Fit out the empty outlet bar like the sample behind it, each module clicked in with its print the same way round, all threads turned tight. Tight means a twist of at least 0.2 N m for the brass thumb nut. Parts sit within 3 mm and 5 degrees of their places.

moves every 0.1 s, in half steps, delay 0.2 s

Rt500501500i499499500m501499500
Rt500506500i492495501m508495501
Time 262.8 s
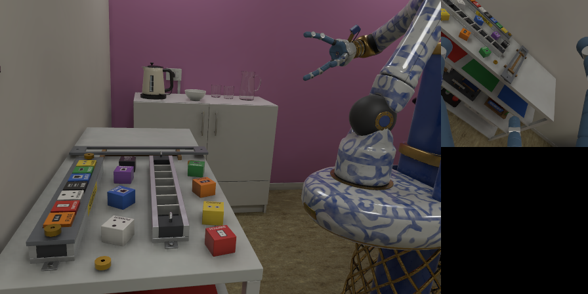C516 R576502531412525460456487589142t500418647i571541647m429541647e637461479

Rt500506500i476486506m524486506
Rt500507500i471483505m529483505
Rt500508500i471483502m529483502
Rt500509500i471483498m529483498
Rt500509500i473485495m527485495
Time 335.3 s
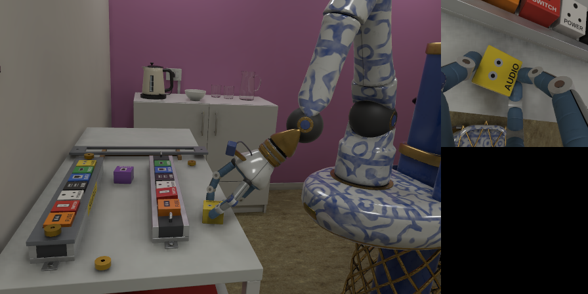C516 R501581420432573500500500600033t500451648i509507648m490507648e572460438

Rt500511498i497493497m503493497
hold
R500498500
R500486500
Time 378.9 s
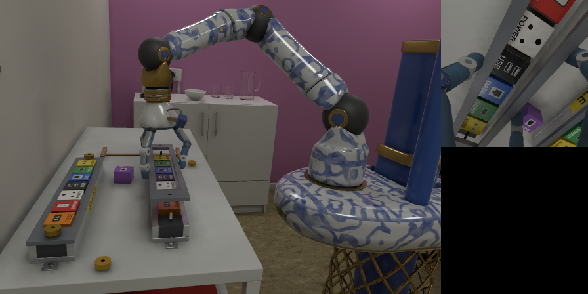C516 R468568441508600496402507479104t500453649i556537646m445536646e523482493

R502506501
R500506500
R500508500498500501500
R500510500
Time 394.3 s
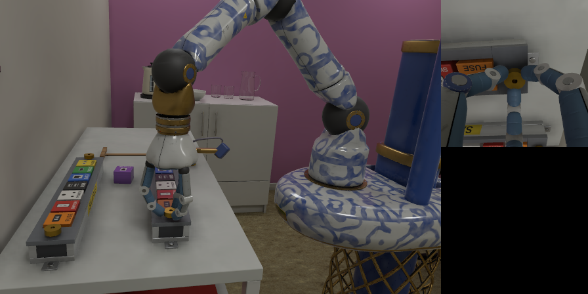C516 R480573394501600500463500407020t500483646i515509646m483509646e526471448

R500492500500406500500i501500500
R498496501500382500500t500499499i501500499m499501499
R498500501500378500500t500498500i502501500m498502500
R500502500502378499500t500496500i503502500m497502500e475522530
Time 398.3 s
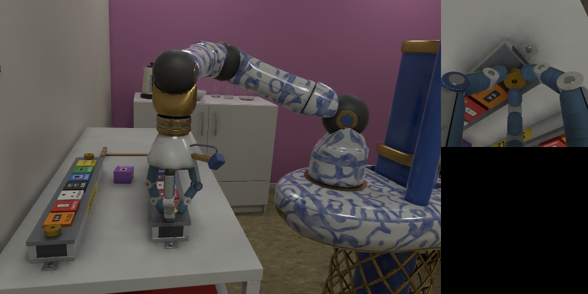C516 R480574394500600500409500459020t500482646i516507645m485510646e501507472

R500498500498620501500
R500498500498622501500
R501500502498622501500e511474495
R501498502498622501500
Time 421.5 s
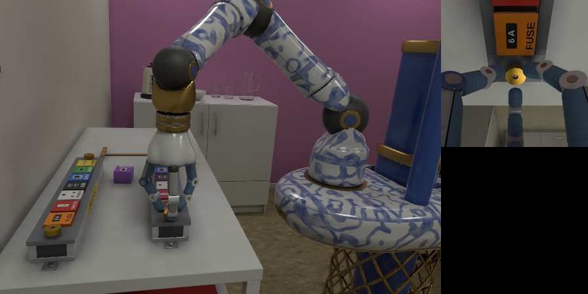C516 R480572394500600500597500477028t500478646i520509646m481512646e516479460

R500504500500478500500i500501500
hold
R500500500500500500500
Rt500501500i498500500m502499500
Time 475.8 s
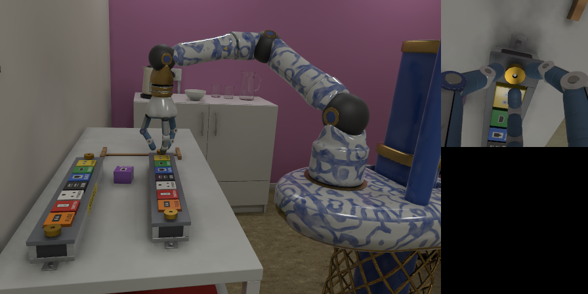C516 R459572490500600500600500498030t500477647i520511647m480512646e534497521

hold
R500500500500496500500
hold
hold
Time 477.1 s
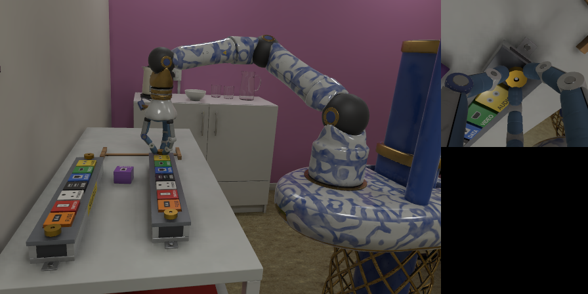C516 R459574490500600500595500531020t500484646i518509647m485510647e534500522

R498498501501534502500t500518490i471488483m522483484
R499498502501534502500t500521488i468487479m524481481
R501498502500534500500t500522486i464486475m527481478
R501498502500534500500t500523485i463486473m528482477
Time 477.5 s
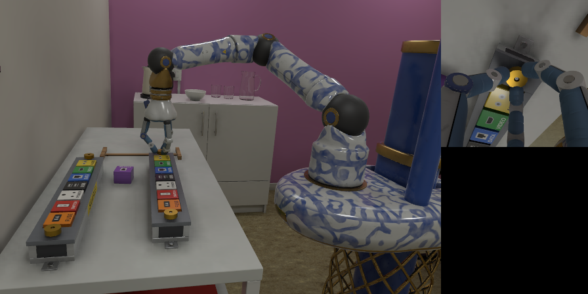C516 R459574490500600500600500507018t500485645i519507647m487509646e534498520

R501498504500534500500i462488473m527482478e502496499
R501498504500534500500t500523486i461489474m526481479
R502498506500534500500
R503498505500526500500i459492474m524479480
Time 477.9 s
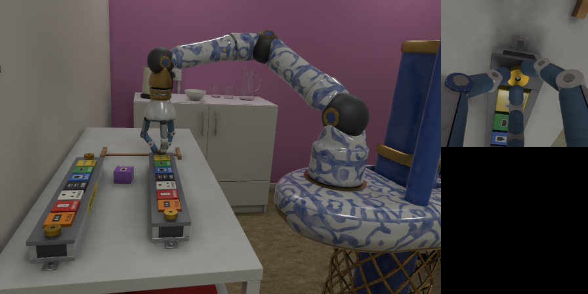C516 R459574490500600500598500483017t500486645i521505647m489510645e533496519

R503504503500518500500t500517489i466488477m525483480
R501506502500514500500
R501506504500512500500t500518488i466489476m526483478
R501506504500512500500
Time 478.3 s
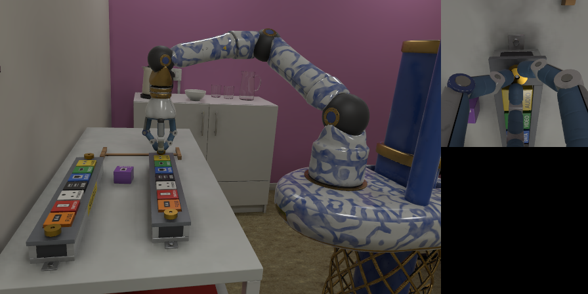C516 R459573490500600500594500465012t500490643i518502645m489509644e534495519

R501506504500514500500
R501506504500520500500
R501506504499528498500
R503506503499534498500
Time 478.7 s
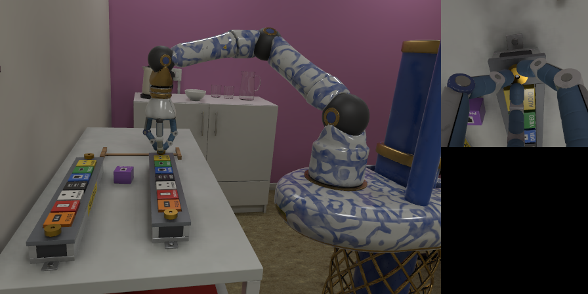C516 R459573490500600500590500457012t500490643i519501645m490509644e534494518

R503504503502534499500
R505504505502534499500e502496499
R505504505500534500500
R506504507498526499500
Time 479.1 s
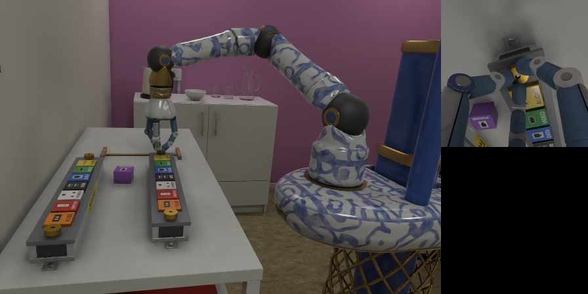C516 R458573490500600500579500439013t500491643i520499645m492512644e534492517

R505504505499518498500
R507504504499514498500
R507504504499514498500
R508504506499512498500
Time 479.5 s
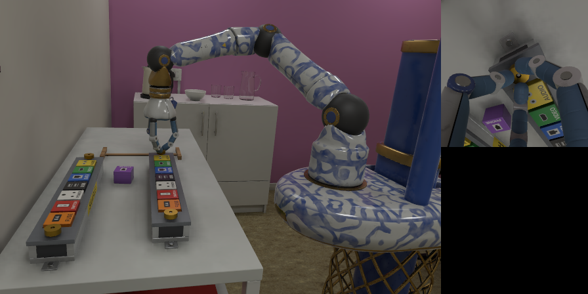C516 R458573490500600500567500425013t500491642i521498645m494513643e534492517

R508504506499512498500
R510504506499514498500
R510504506499514498500
R510504506501512498500
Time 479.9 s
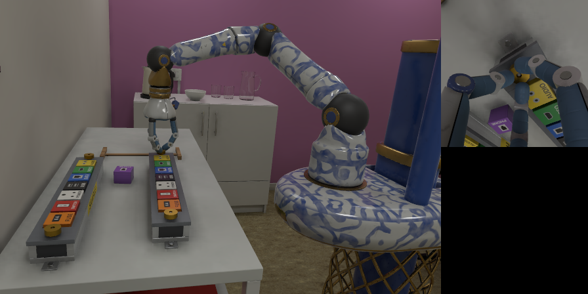C516 R458573490499600500560500420014t500491642i521497645m495514643e534491516

R510504506501512498500
R510504506499512498500
R512504505499512498500
hold
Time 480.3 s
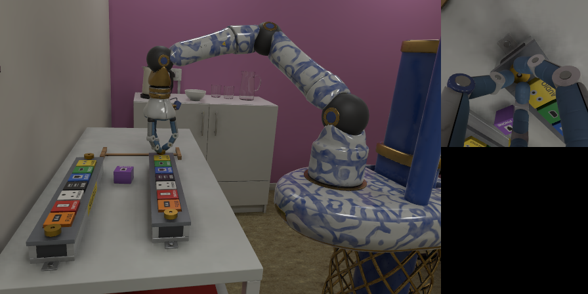C516 R458573490499600500553501416014t500491642i521496644m496514643e534490515

hold
R512500505t500517489i465494478m519479481
R513496503t500511494i471498485m513483488
R513492503t500497501i486506496m499492498
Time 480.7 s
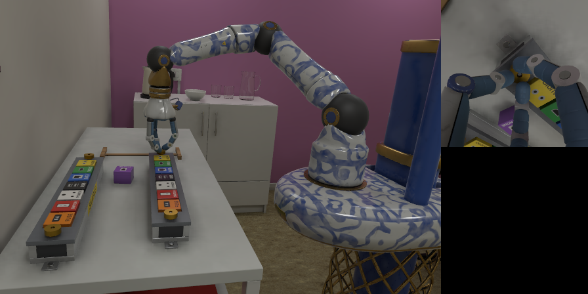C516 R458573490499600500549501413014t500491642i521495644m497514643e534490515

R513488503t500488504i499514502m487499503
R509486502t500486504i505517504m486500503
R502490501i508514505m488502503
R502492499t500496501i504507502m493500502
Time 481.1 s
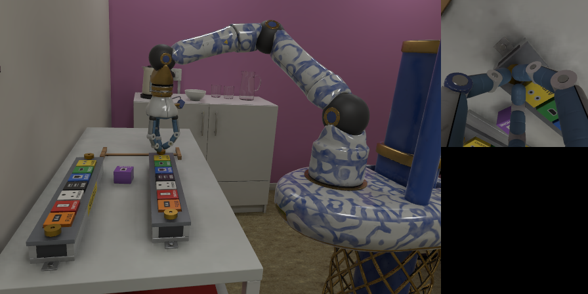C516 R460572491500600500549500413015t500484645i514502643m488511645e535489515

R502492499m498499500
R502494499
R500498500
hold
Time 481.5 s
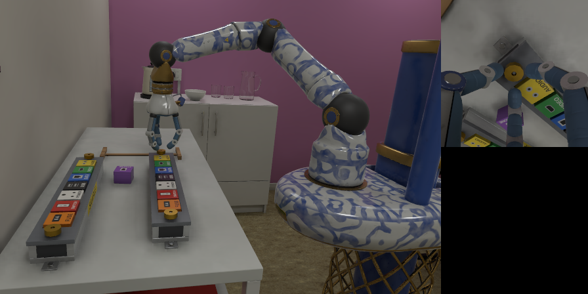C516 R460570491500600500549500413030t500477647i520512647m480512647e536488515

hold
R498510501
R498518499500494500500
R498514499500460500500
R500504500500422500500e499526519
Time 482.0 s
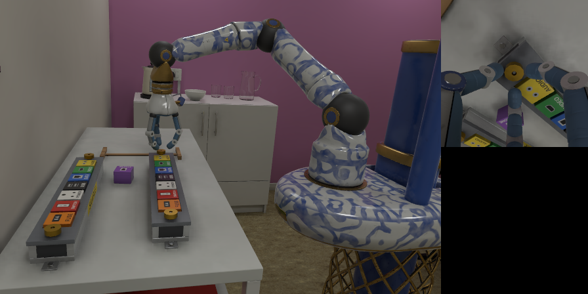C516 R460571491500600500549500413030t500477647i520512647m480512646e535488515

R500498500499402498500
R500498500499398498500
R498500499500396500500
R500502500500396500500e499530519
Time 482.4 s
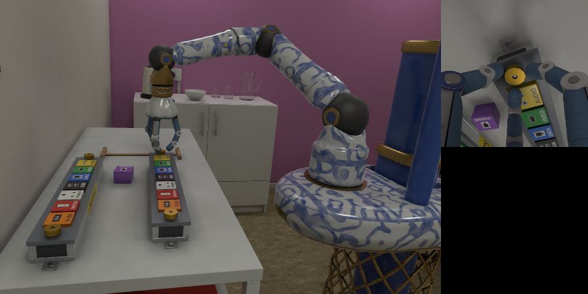C516 R460572491500600500583500444030t500477647i520512647m480512646e535493518

R500506500500396500500
R500510500502404499500
R500508500502440499500
R500504500500478500500
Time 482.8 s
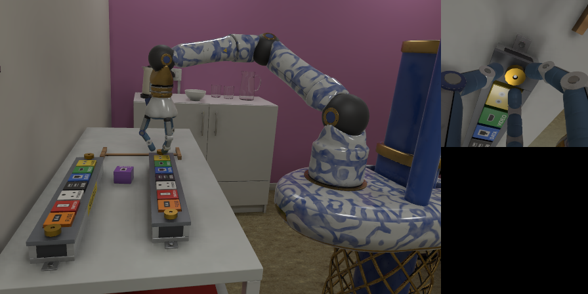C516 R459573490500600500599500517030t500477647i520512647m480512646e534499521

hold
R500500500500500500500
hold
Rt500504500i498498500m502499500
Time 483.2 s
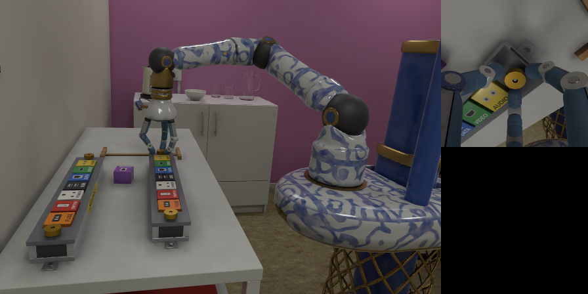C516 R459574490500600500591500542030t500477647i520512647m480512646e534501522

R499500498500502500500t500506500i496497500m507496500
R501500496500504500500t500506500i496497500m508495500
R501500498500504500500t500506500i495497500m504497500
R499502498500506500500t500503499i495498498m503498498
R498502501500516500500t500512494i483492491m514491491
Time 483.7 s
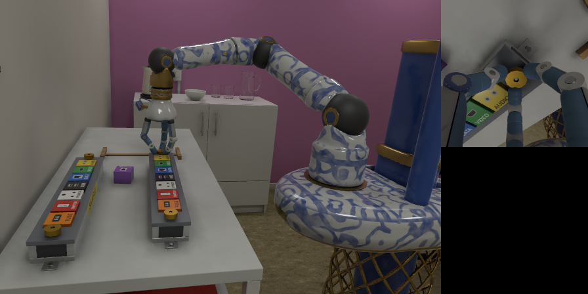C516 R459574490500600500591500541022t500482647i519510647m484510647e534500522

R500502500498528501500t500520488i472486482m525485482
R500500500498534501500t500524485i468483476m530481476e500500500
R500498500500534500500t500522486i467485477m528480477
R500498500500534500500i467488478m527479478
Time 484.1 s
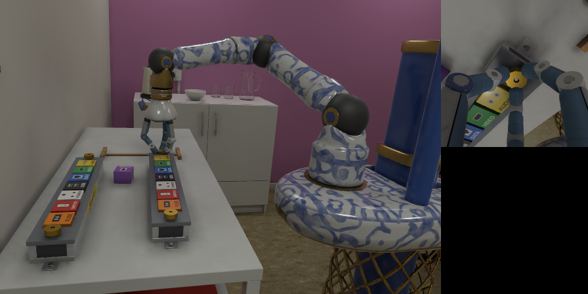C516 R459574490500600500596500528018t500485646i518507646m486511646e534500522

R500498500500534500500i466492479m526477479
R501498502500534500500i465495479m524475479
R501498502500534500500
R501498502500534500500i463497479m522472479
